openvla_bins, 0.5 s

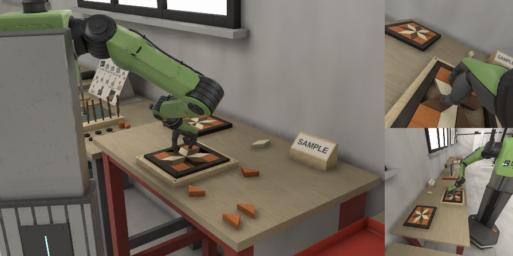R -33 73 1653, -9 87 49, 83 -21 52, 30, tips 15 16 125, 15 77 125, 6 44 74, -10 40 65. Base. Camera 683, -4 -94 -34

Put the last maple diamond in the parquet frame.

146 101 131 133 154 118 86 128 126 128 128 130 128 128 128 128 128 128 128 128 128 128
